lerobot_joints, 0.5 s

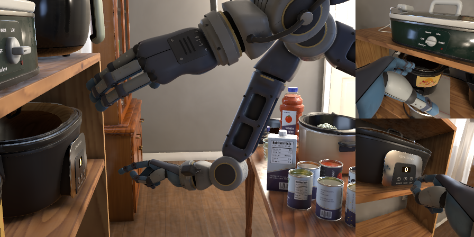R joints -16 58 13 102 -1 -58 34, 802 179 973, 46 68 -58, 87 -21 44, 0, tips 28 65 80, 24 93 102, 5 34 53, -8 32 49. L joints 35 -12 -5 138 25 -11 41, 539 408 1257, 81 4 -58, 2 -100 -4, 81, tips 13 10 103, 18 -89 104, 3 -89 105, -11 -90 102. Torso joints 611. Camera 134 747 1330, 67 -71 -22, -73 -68 -1
{"right_j1.pos": -15.6, "right_j2.pos": 58.4, "right_j3.pos": 12.6, "right_j4.pos": 102.2, "right_j5.pos": -0.8, "right_j6.pos": -58.5, "right_j7.pos": 33.8, "right_grip.pos": 0, "right_thumb_x.pos": 27.8, "right_thumb_y.pos": 65.1, "right_thumb_z.pos": 79.7, "right_index_x.pos": 24.4, "right_index_y.pos": 92.6, "right_index_z.pos": 102.1, "right_middle_x.pos": 4.6, "right_middle_y.pos": 34.0, "right_middle_z.pos": 53.4, "right_ring_x.pos": -8.4, "right_ring_y.pos": 31.9, "right_ring_z.pos": 49.1, "left_j1.pos": 35.2, "left_j2.pos": -12.4, "left_j3.pos": -5.4, "left_j4.pos": 138.4, "left_j5.pos": 25.2, "left_j6.pos": -11.2, "left_j7.pos": 41.0, "left_grip.pos": 100, "left_thumb_x.pos": 12.6, "left_thumb_y.pos": 10.3, "left_thumb_z.pos": 103.3, "left_index_x.pos": 17.8, "left_index_y.pos": -89.0, "left_index_z.pos": 104.3, "left_middle_x.pos": 3.4, "left_middle_y.pos": -89.5, "left_middle_z.pos": 105.3, "left_ring_x.pos": -10.6, "left_ring_y.pos": -90.1, "left_ring_z.pos": 102.1, "t1.pos": 610.8}

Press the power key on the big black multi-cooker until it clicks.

{"right_j1.pos": -18.4, "right_j2.pos": 63.1, "right_j3.pos": 11.0, "right_j4.pos": 95.8, "right_j5.pos": -1.0, "right_j6.pos": -58.3, "right_j7.pos": 33.7, "right_grip.pos": 0, "right_thumb_x.pos": 27.6, "right_thumb_y.pos": 65.8, "right_thumb_z.pos": 79.6, "right_index_x.pos": 24.6, "right_index_y.pos": 92.7, "right_index_z.pos": 101.5, "right_middle_x.pos": 4.6, "right_middle_y.pos": 34.0, "right_middle_z.pos": 53.3, "right_ring_x.pos": -8.7, "right_ring_y.pos": 31.8, "right_ring_z.pos": 48.8, "left_j1.pos": 35.4, "left_j2.pos": -12.3, "left_j3.pos": -5.1, "left_j4.pos": 138.4, "left_j5.pos": 25.5, "left_j6.pos": -11.2, "left_j7.pos": 40.9, "left_grip.pos": 100, "left_thumb_x.pos": 12.6, "left_thumb_y.pos": 10.3, "left_thumb_z.pos": 103.3, "left_index_x.pos": 17.8, "left_index_y.pos": -89.0, "left_index_z.pos": 104.3, "left_middle_x.pos": 3.3, "left_middle_y.pos": -89.5, "left_middle_z.pos": 105.3, "left_ring_x.pos": -10.6, "left_ring_y.pos": -90.1, "left_ring_z.pos": 102.1, "t1.pos": 610.9}
